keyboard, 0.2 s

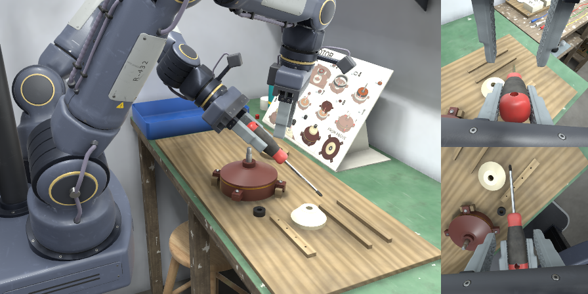R 119 321 820, -14 99 5, -34 0 -94, 52. L 81 358 832, 74 61 -27, -34 0 -94, 32. Base. Camera 568, 0 41 91, 100 0 0

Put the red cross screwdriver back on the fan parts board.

L> x32
